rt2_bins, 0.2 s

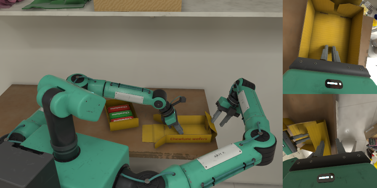R 684 -374 65, -16 42 -89, 33 -83 -45, 40. L 620 -212 17, 17 -48 -86, -94 -34 0, 13. Base. Camera -427 -437 853, 80 32 -51, 37 -93 -2

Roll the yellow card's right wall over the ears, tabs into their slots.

0 122 142 128 135 131 128 163 128 128 128 128 128 128 224 128 128 128
